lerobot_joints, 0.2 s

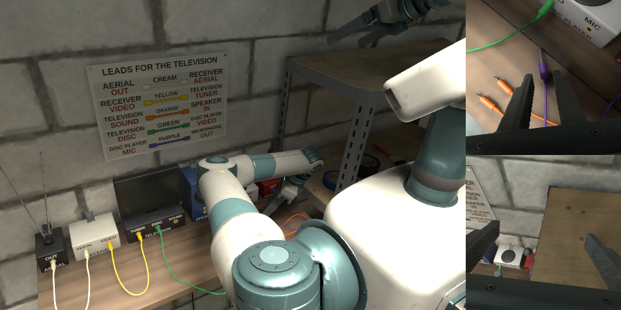R joints 3 126 33 120 105 -53 -127, 551 -331 621, 79 14 -59, 7 -99 -14, 128. L joints 75 -11 -97 79 -121 103 138, 573 -128 53, 30 32 -90, 73 -68 0, 29. Torso joints 811. Base. Camera -127 425 817, 74 -43 -52, -48 -87 3
{"right_j1.pos": 2.5, "right_j2.pos": 125.8, "right_j3.pos": 32.8, "right_j4.pos": 120.3, "right_j5.pos": 104.9, "right_j6.pos": -52.9, "right_j7.pos": -127.1, "right_grip.pos": 100, "left_j1.pos": 75.1, "left_j2.pos": -11.1, "left_j3.pos": -97.4, "left_j4.pos": 78.5, "left_j5.pos": -121.0, "left_j6.pos": 102.5, "left_j7.pos": 137.9, "left_grip.pos": 23, "t1.pos": 811.5, "forward.pos": 0.0, "left.pos": 0.0, "turn_left.pos": 0.0}

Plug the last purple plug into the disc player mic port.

{"right_j1.pos": 2.5, "right_j2.pos": 125.8, "right_j3.pos": 32.8, "right_j4.pos": 120.3, "right_j5.pos": 104.9, "right_j6.pos": -52.9, "right_j7.pos": -127.0, "right_grip.pos": 100, "left_j1.pos": 73.2, "left_j2.pos": -10.3, "left_j3.pos": -98.2, "left_j4.pos": 75.9, "left_j5.pos": -122.2, "left_j6.pos": 100.1, "left_j7.pos": 137.7, "left_grip.pos": 20, "t1.pos": 811.5, "forward.pos": 0.2, "left.pos": 0.0, "turn_left.pos": 0.0}
